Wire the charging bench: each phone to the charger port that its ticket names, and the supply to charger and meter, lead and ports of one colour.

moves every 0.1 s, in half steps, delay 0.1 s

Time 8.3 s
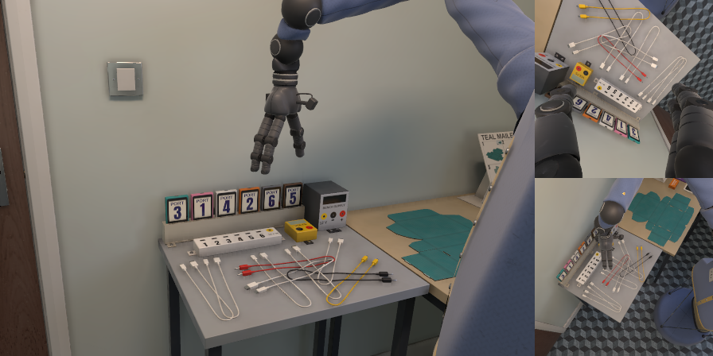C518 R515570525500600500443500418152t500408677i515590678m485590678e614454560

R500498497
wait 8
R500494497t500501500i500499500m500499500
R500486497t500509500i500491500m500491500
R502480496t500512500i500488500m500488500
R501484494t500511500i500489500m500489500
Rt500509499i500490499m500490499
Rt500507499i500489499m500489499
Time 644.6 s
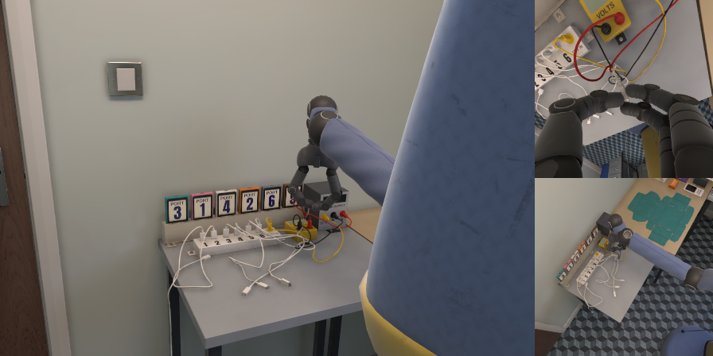C518 R540608538498600490598500481000t500489659i515511661m485505660e587576427

R493488505504498499500
R488482511509494499500
R484476516513492498500
R480472519516490498500
R479468525517488500500
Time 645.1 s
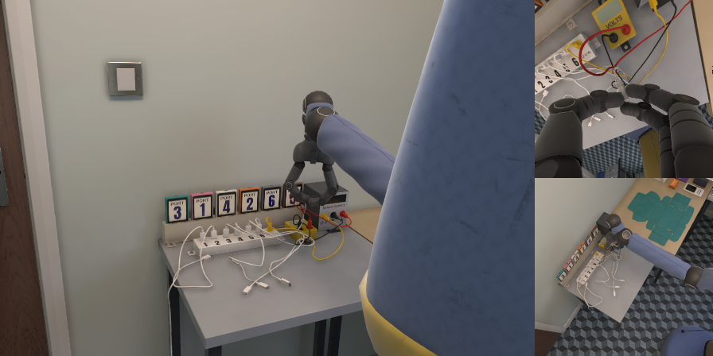C518 R537604542500600499599500486000t500489659i515511661m485505660e587575428

R477468526519486499500
R475466527519488499500
R475468527519488499500i500487492
R476468529519490499500t500509494i500486491m500500501
R476472529519490499500t500510494i500485491m500499500
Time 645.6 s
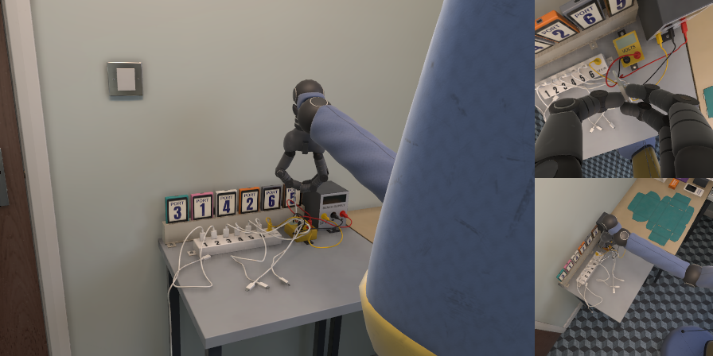C518 R530596550501599515600500497000t500489659i515511661m485505660e587573431

R475472530518492502500t500507495i500487492m500501501
R475474530518492502500
R476474532518492502500
R481478528516494501500
R482480523513494501500
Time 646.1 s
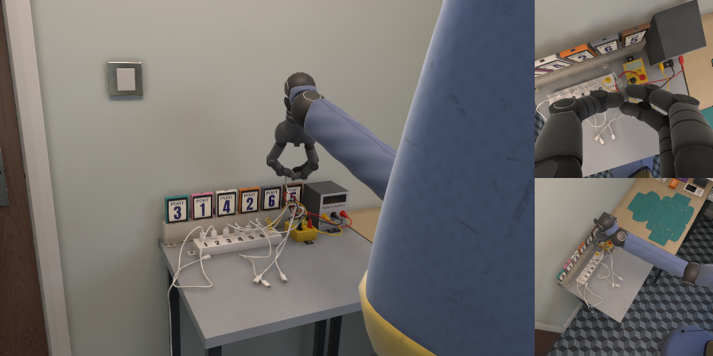C518 R524591559499596529600500504000t500489659i515511661m485505660e586571434

R487484516510496500500
R491488509508498501500
R497492502
R499494498
hold
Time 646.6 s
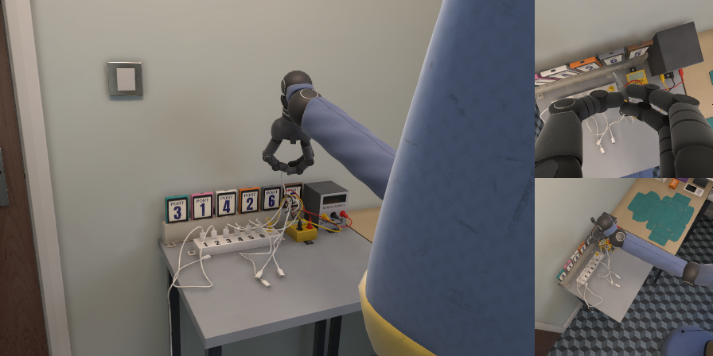C518 R522589562498594534600500506000t500489659i515511661m485505660e586571434

hold
hold
hold
hold
hold
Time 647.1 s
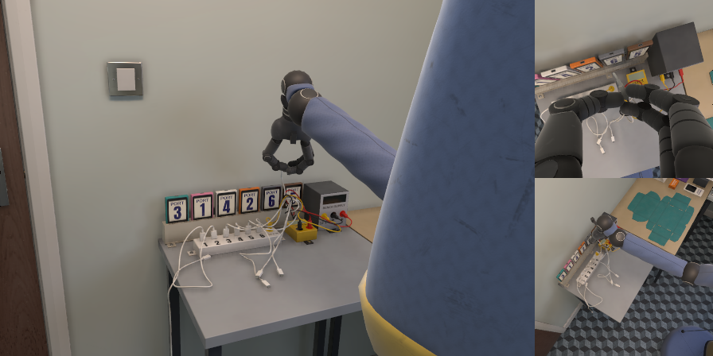C518 R522589562498594534600500506000t500489659i515511661m485505660e585571434

hold
hold
hold
hold
R495494493500502500500
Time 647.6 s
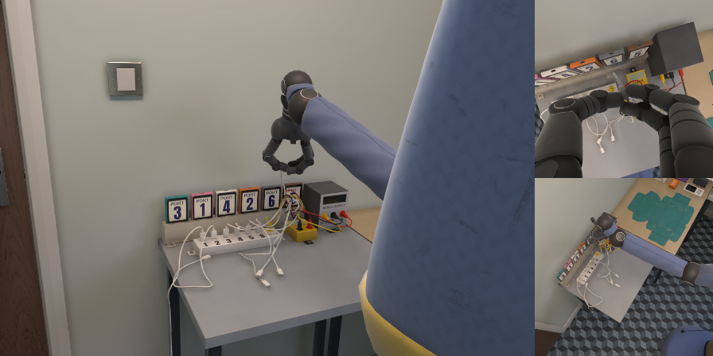C518 R522589562498594534600500506000t500489659i515511661m485505660e585571434

R490494490499504498500
R484492484499510498500
R479490481497514500500
R473490475497518500500
R467490472496522501500
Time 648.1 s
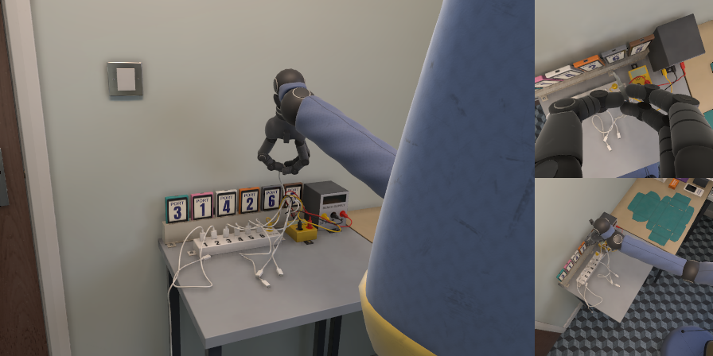C518 R518588559502594533600500496000t500489659i515511661m485505660e587569437

R466490470496524501500i500486490
R466488470494524502500t500508495i500485490
R466490470494526502500t500509494i500484489m500499500
R466494470492528503500t500510494
R467498472491532501500
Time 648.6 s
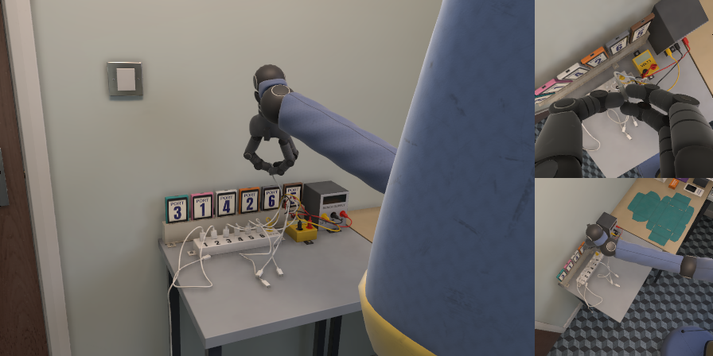C518 R508587551508596526595500470000t500489659i515511660m485504660e586564443

R467498472490532503500
R470498475492528503500
R474498477492524503500
R482496481495518503500
R488498486497512502500
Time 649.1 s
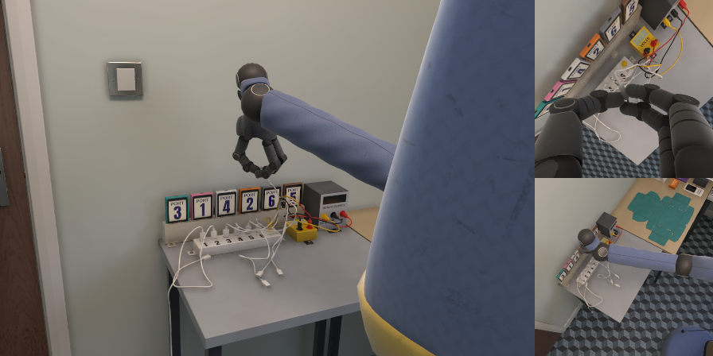C518 R502587546511598518587500451000t500489659i515511660m485504660e580560447

Rt500508495m500502502
Rt500507496i500486491m500503502
R500496497500500500500
hold
Rm500501500
hold
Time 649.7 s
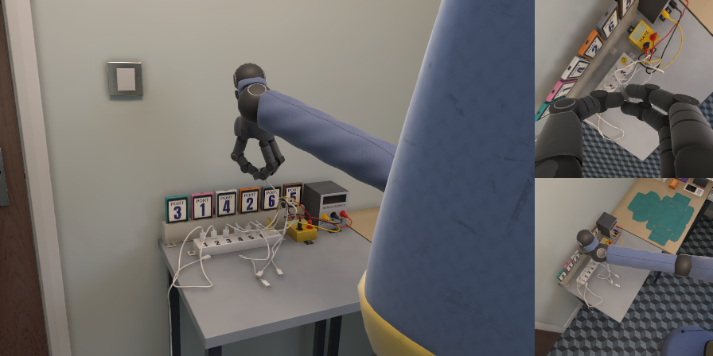C518 R501588545511598517586500448000t500489659i515511660m485506661e580560447

hold
R507500493498496501500
R515506490498494504500
R527518483496488508500
R537528476495482511500
R548536471492478513500
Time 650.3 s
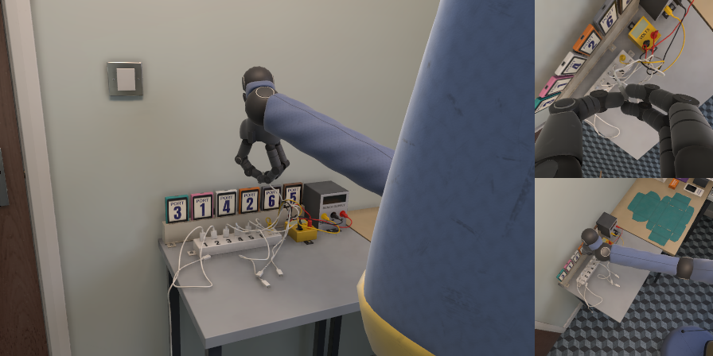C518 R506592542504599515590503456000t500489659i515511660m485506661e582566440

R556542468490476514500m500499500
R558546468490474514500e485548417
R557548467492474516500t500508495i500485490e478542417
R554548466494476516500t500509494m500499499e472536422
R552550470494476516500i500484489m500498499
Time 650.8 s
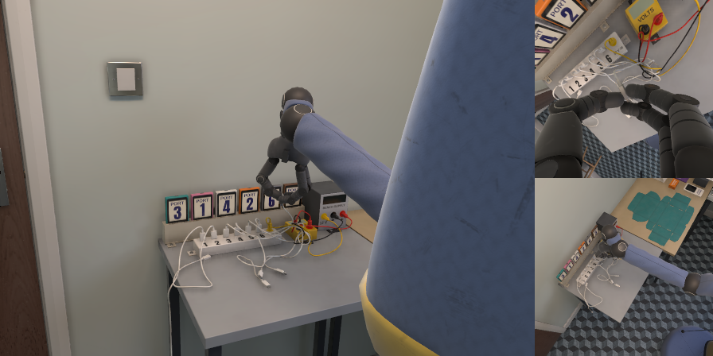C518 R521604534487599506596514477000t500489659i515511660m485505661e579579418

R551552471497476517500
R548556471500478520500
R545558470501480522500
R544558471502480520500
R545558473502480520500
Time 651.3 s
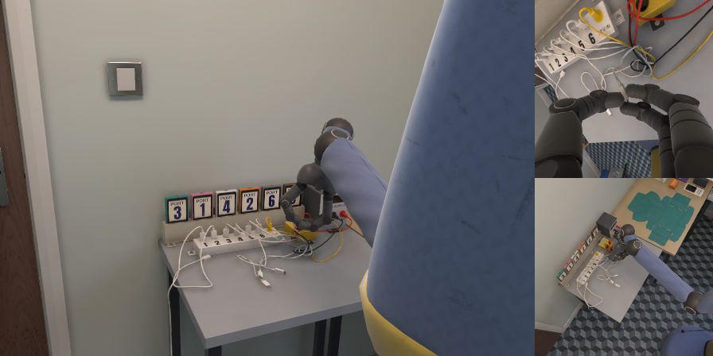C518 R535621526465594499594535498000t500489659i515511660m485504660e564583400

R543556474501482519500
R539554475502484516500
R534550476502486513500
R525544477501490512500
R520538481500494507500
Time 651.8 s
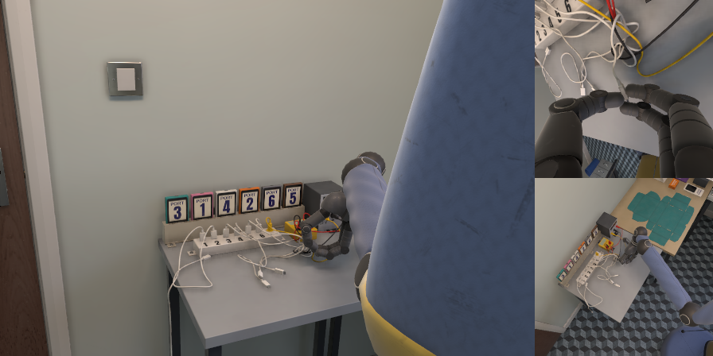C518 R543636520452588495587548509000t500489659i515511660m485504660e552580395

R513530484501496502500t500506496i500486491m500503501
R508522487
R505514489
R503508493i500487491
Rt500507496m500500501
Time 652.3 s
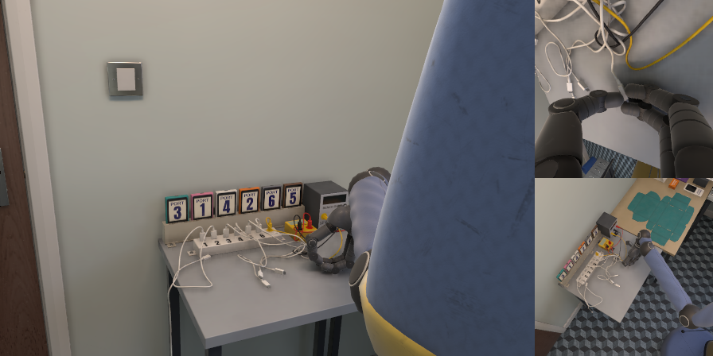C518 R545640518452588495587548511000t500488659i515510660m485506661e551580393

Rt500509495i500487491m500499500
Ri500488492m500497499
Rt500509495i500488492m500497498
Rt500508496m500494494
hold
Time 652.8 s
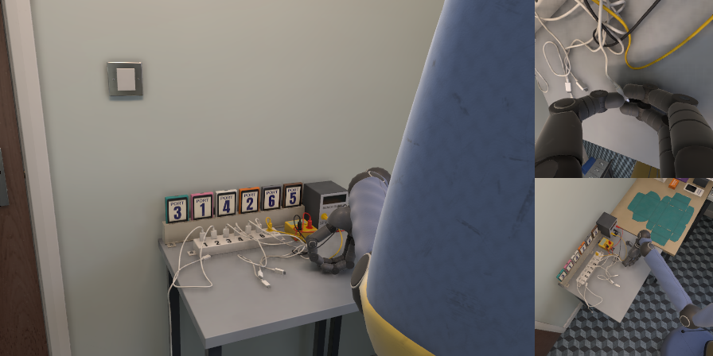C518 R545641518453588495587547511000t500489658i515508659m485504659e551580393

hold
Rt500504498i500494496m500499500
R500498497t500501500i500501500m500501502
Rt500498500i500502500m500503502
R502496496t500497500i500503500m500504501
R502486496t500496500i500504500m500505501
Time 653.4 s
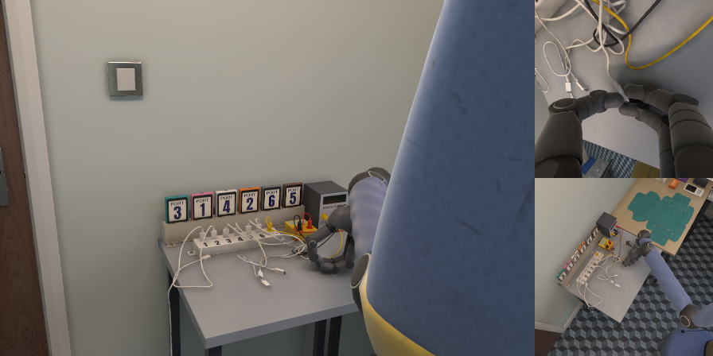C518 R545640518453588495587547511000t500488658i515509659m485504659e551580393

R500474497500496497500t500492500i500509501m500513501
R500466497506478481500t500490500i500511501m500514501
R501468494514458461500t500494500i500507501
R501474492520448452500
R500478490518448453500
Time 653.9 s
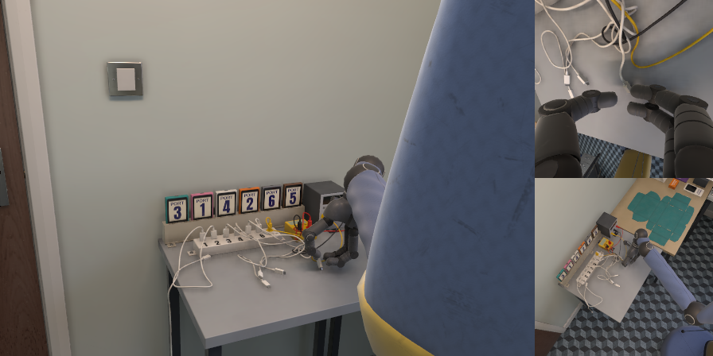C518 R546635518472596493591529531019t500478658i515520660m485519660e573587392

R499486491515456462500
R498492494510468473500
R499496496505482487500
R499494498
hold
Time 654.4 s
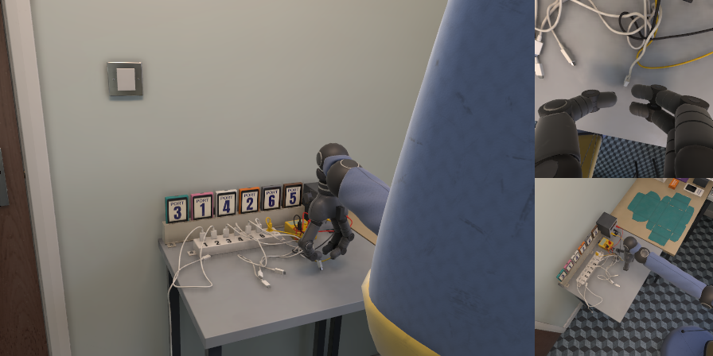C518 R546633517500600499581500558019t500478658i515520660m485520660e592589397

hold
hold
R492498520502520499500t500501500
R485500540503536498500
R481504543503532498500
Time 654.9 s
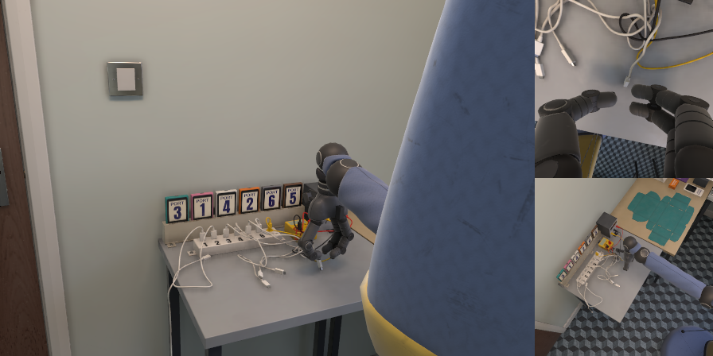C518 R545633519500600499586500551019t500479658i515520660m485520660e592588401

R481508526502516499500
R479504505501500502500
R479498491501486502500
R478500479501470502500
R476502480500458500500
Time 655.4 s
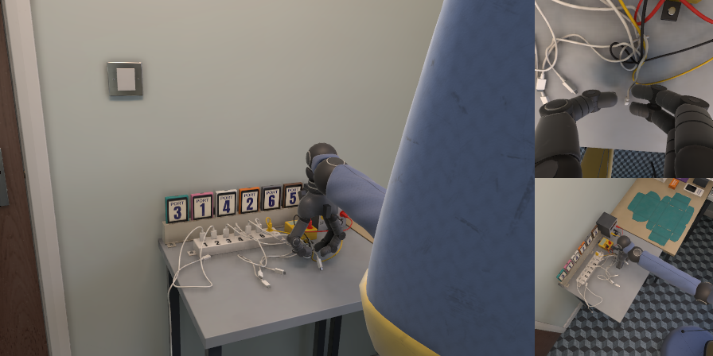C518 R540634523500600500588500547018t500479658i515520660m485520660e589587403

R479510481500450500500
R483516483500446500500
R488520484501456502500
R492516489501470502500
R494514492500484500500
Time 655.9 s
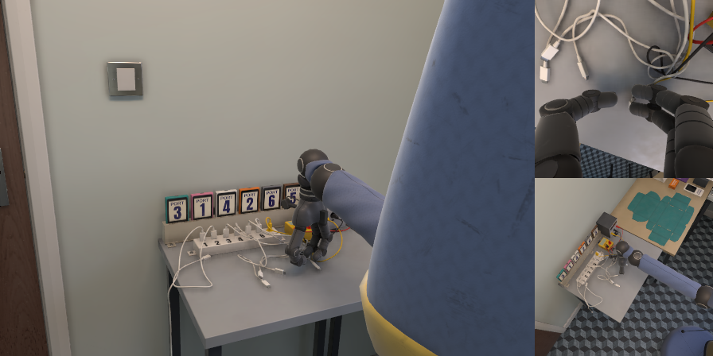C518 R535639520500600500562500579018t500479658i515520660m485520660e586588399

R495512493500492500500
R497506495
hold
hold
hold
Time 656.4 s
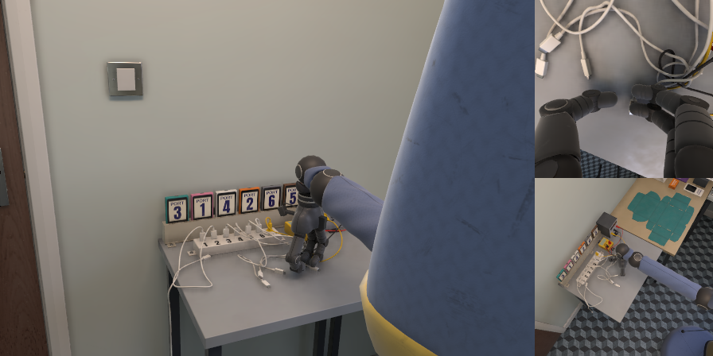C518 R534641519500600500557500582018t500479658i515520660m485520660e586588398

hold
R502490499
R502484499
R500476497
R504472495
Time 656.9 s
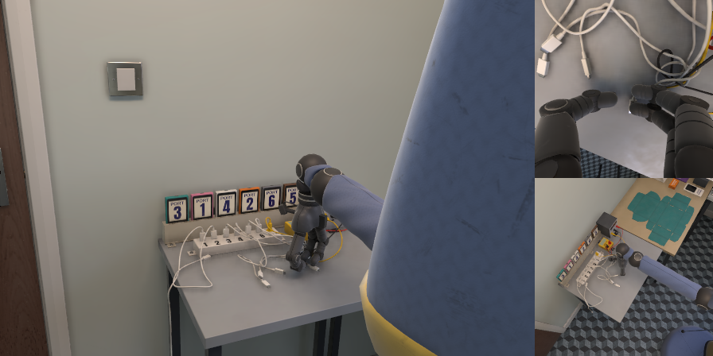C518 R534639519500600500557500582018t500479658i515520660m485520660e586588399

R527472493500502500500
R550476491500504500500
R552482490500504500500
R537486493
R517492496
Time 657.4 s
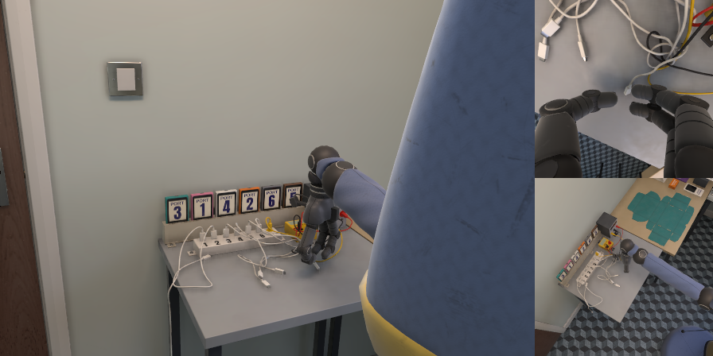C518 R543634517499600500559500581018t500479658i515520660m485520660e589589395

hold
hold
hold
hold
R502494499500502507500t500498500i500501500m500501500
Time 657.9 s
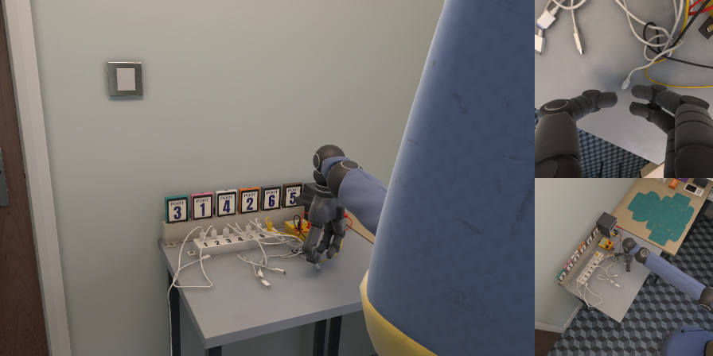C518 R544634517500600500559500581018t500479658i515520660m485520660e590589396

R501492502501504519500
R500490507500508534500
R498490511501512546500m500501500
R499494513500512552500e339460492
R499498513499510550500e356446519
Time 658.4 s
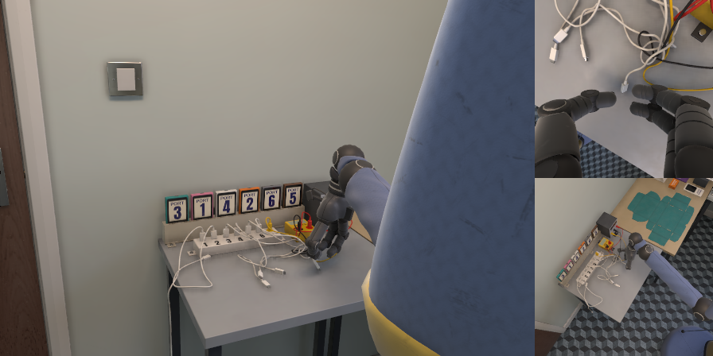C518 R544632519472596501562517577021t500477658i515521660m485521660e560585389

R498500511499508537500
R496504508499506523500
R493512505500502510500
R487518499
R482524496
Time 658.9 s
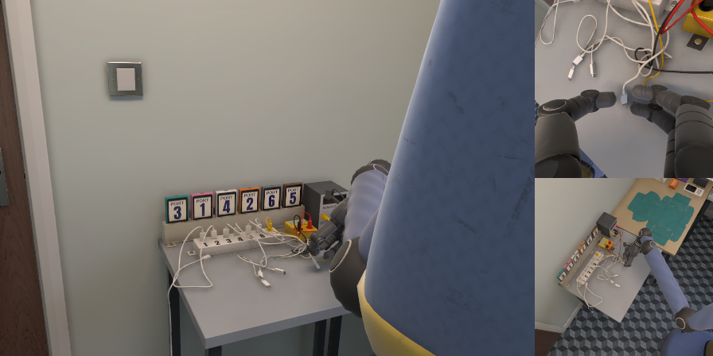C518 R542635522448585502558534574021t500477658i515521660m485521660e543576394

R483522497
R489514498
R494506499
R499500498
hold
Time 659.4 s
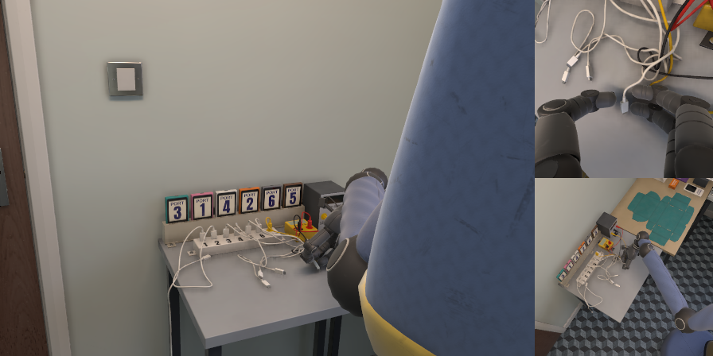C518 R539639522449586502559534574021t500477658i515521660m485521660e542576393

hold
hold
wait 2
Rt500504500i500496500m500496500
Rt500505500i500495500
Rm500495500
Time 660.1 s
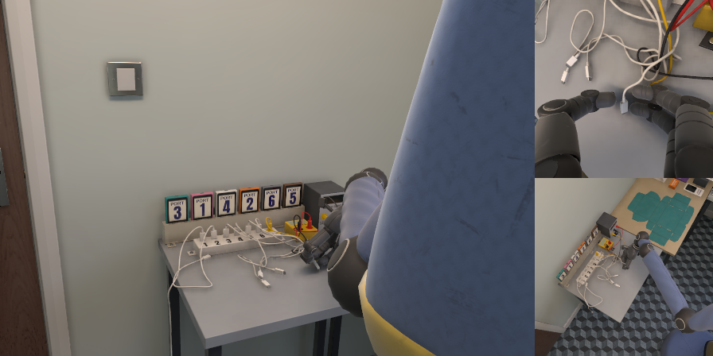C518 R539639522449586502559533574018t500479658i515519660m485519660e542576393

Rt500504500i500495500m500495500
Ri500496500m500496500
Rt500503500m500497500
Rt500500499m500499500
Rt500502499i500498499m500497499
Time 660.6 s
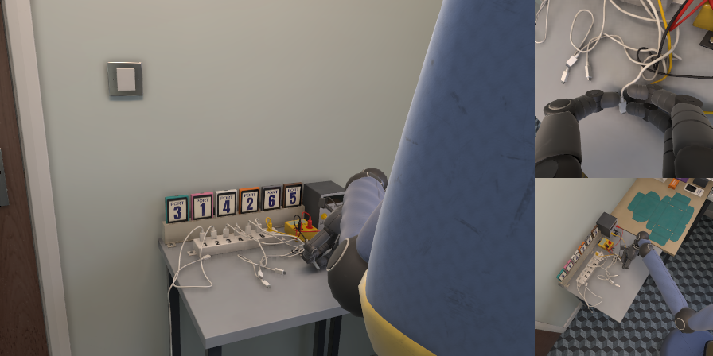C518 R539640522449586502559533574008t500484658i515514660m485514660e542576393

Ri500497499
Ri500498499
Rt500502499i500498499m500497499
Rt500503499i500498499m500497499
Ri500497499m500497499
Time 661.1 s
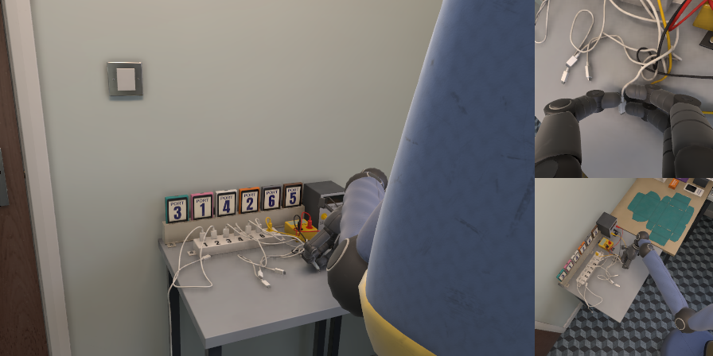C518 R539640522449586502559534574005t500485657i515512659m485512660e542576393

Rt500504499m500496499
Ri500497499m500496498
Rt500504498i500497499m500495498
Rt500504498i500496499
Rt500505498m500494498
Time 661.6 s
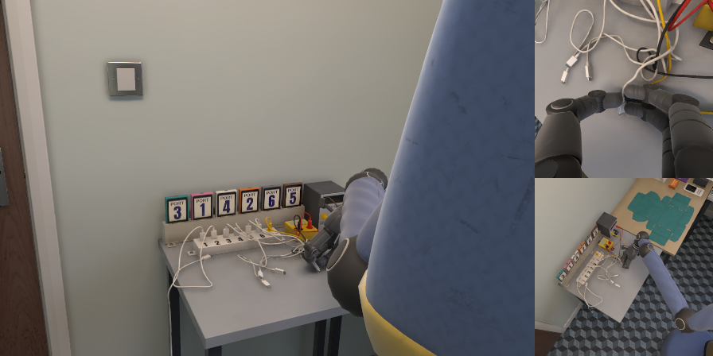C518 R539640522449586502559534574000t500487657i515509659m485511660e542576393

Ri500497499
Rt500505498i500497498m500494497
R499492498t500506497i500496498m500493496
R499484498500502500500
R498470501500506500500
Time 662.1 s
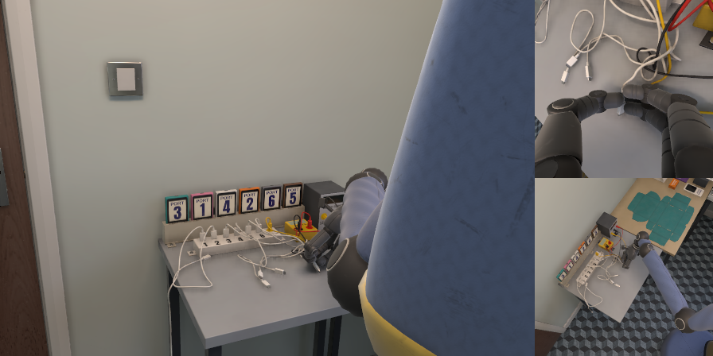C518 R539638522449586502559534573000t500488657i515507658m485511660e542576393

R496456505500508497500t500506497m500492496
R492440513502512496500i500496498
R490428520505516494500t500507497
R485426528511522492500m500491496
R481430536517528490500
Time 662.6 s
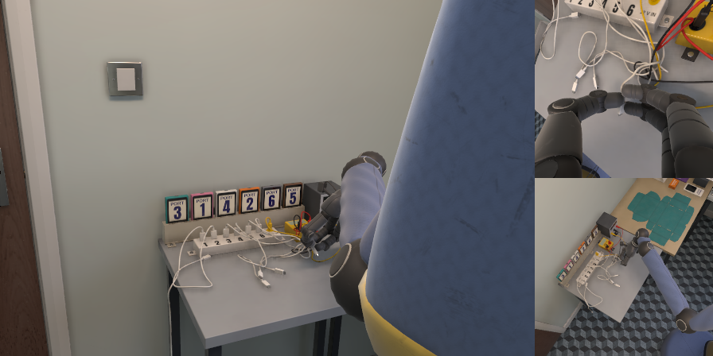C518 R538625526453588510568529567000t500489658i515506658m485511661e545578391

R475436545524534488500t500508495i500496498m500490495
R473440551528536487500t500509494i500495497m500489494
R471444555532538487500t500510494i500494497m500488494
R471446560535540487500
R470450558538542488500
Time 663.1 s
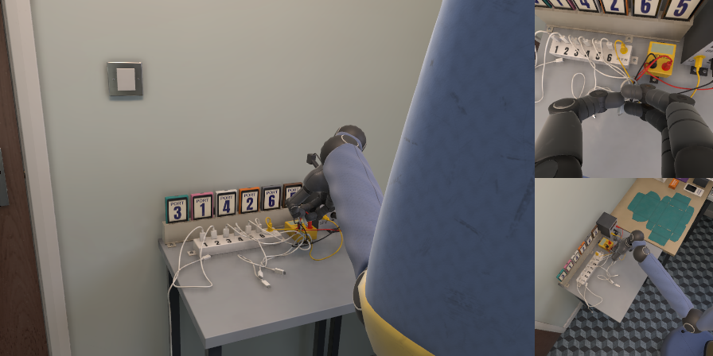C518 R531610540471586542588507547000t500489658i515505658m485511661e557584387

R470454558539540489500e543512519
R469462559540538491500e510500515
R469468559541536493500e482492513
R469470559543532494500
R469474559544530496500
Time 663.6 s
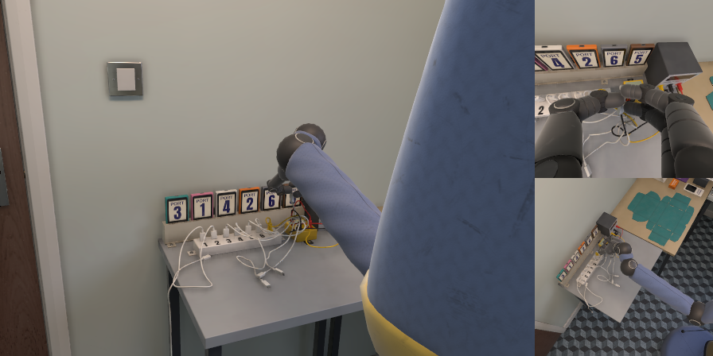C518 R523600559499565576599488511000t500489658i515504658m485511661e560584391

R471476560543528499500
R470480558540524501500
R471484560536520499500
R471490560533518498500
R475496557528516497500
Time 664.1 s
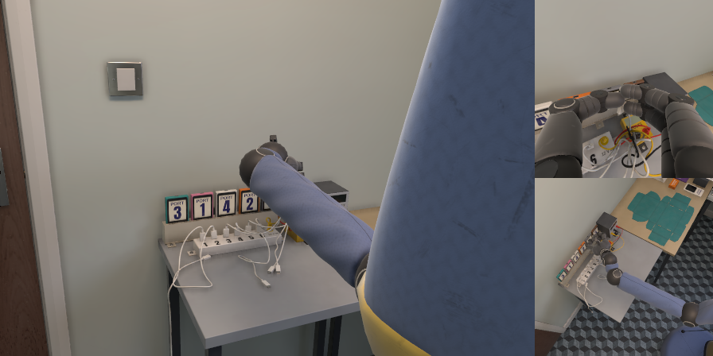C518 R516595575518537591598488486000t500489658i515504658m485511661e551578399

R477500551522514497500
R480502541518510497500
R482502530515508497500e480468551
R490502517510506497500
R494502509
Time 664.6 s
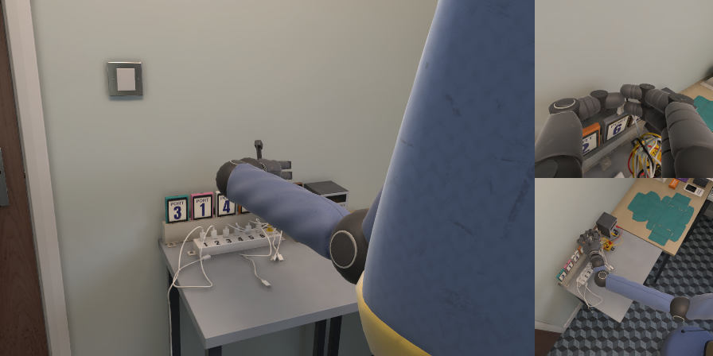C518 R511596585527522594596489475000t500489658i515504658m485511661e544571410

R500500503502500499500
hold
hold
hold
hold
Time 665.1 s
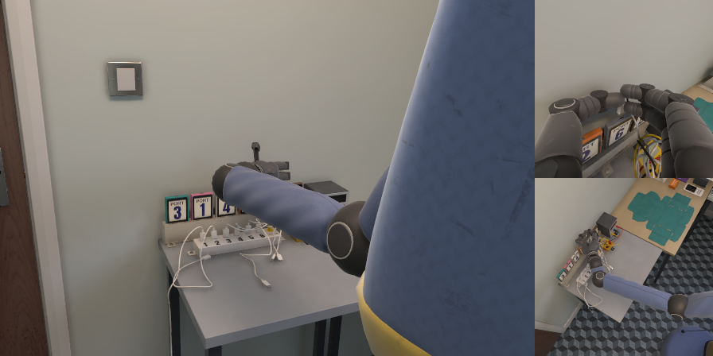C518 R511597586527521594596489474000t500489658i515504658m485511661e544570411

hold
hold
hold
hold
hold
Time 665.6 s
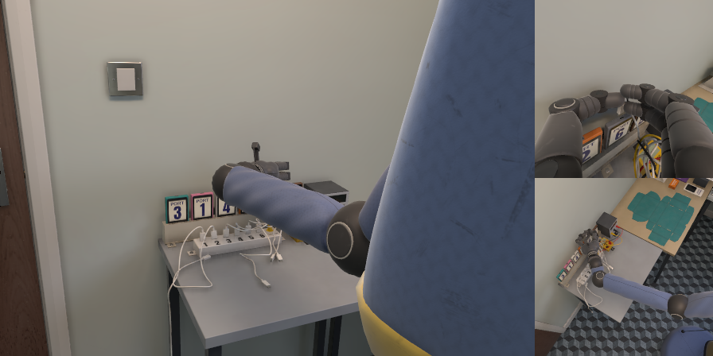C518 R511597586527521594596489474000t500489658i515504658m485511661e544570411

hold
hold
R500496497502502499500
R503498498
R503500498502502499500
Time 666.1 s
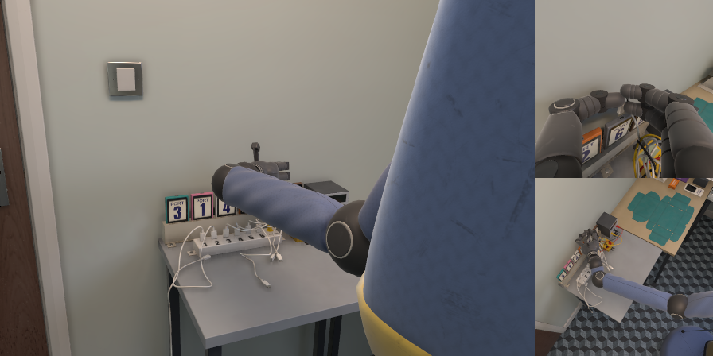C518 R511597586528521594596488474000t500489658i515504658m485511661e544570412

R505502497503502500500
R505502497503502500500
R505506497502502499500
R503502498502502499500
hold
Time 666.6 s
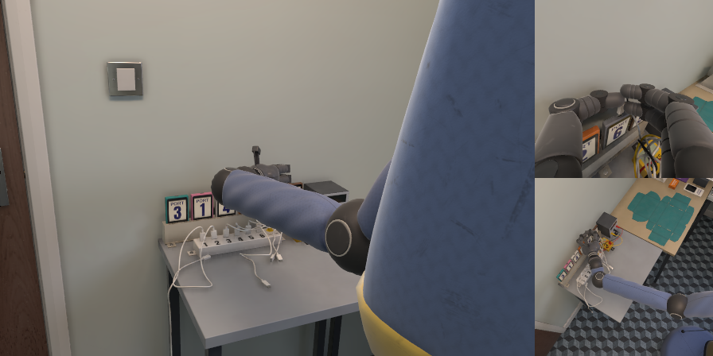C518 R513599586530519594595488472000t500489658i515504658m485511661e543569412

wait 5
R499496496
hold
R499498496
hold
R500500497
hold
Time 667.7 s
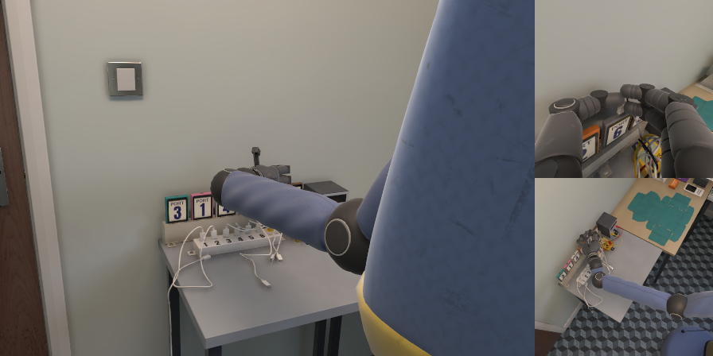C518 R513599586530519593595488472000t500489658i515504658m485511661e543569412

R500500497
R500496497
hold
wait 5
R502498496500496500500
R502498496500494500500
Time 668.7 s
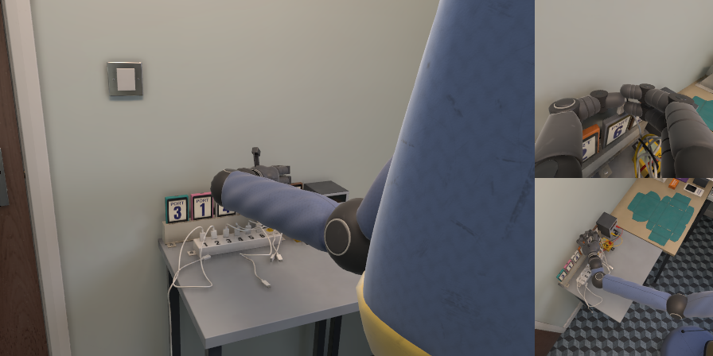C518 R513600586529519594595488473000t500489658i515504658m485511661e544570412

R502500496500494500500
hold
R500502497500504500500
R499500498500508500500
R498500497502510499500
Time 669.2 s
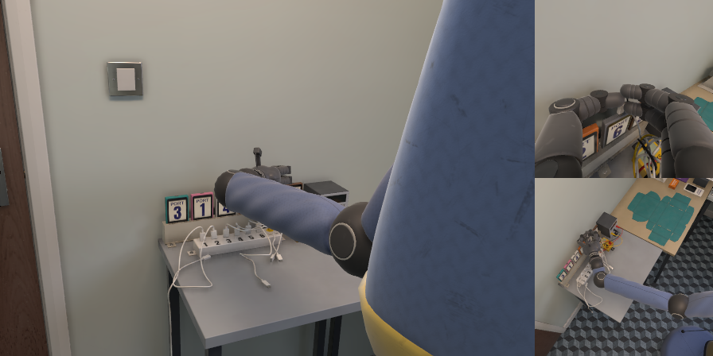C518 R513600586529519594595489472000t500489658i515504658m485511661e544569412

hold
R499500496500500500500
R502500496500496500500
hold
hold
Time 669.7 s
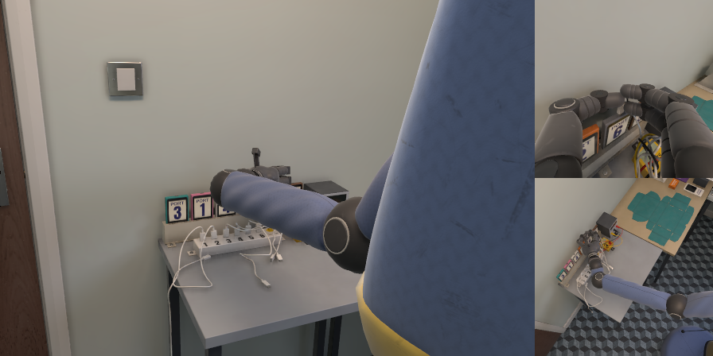C518 R513600586530518593595488471000t500489658i515504658m485511661e543569412

hold
hold
R499500496500498500500
R500500497
R499500498500498500500
R500500500500498500500
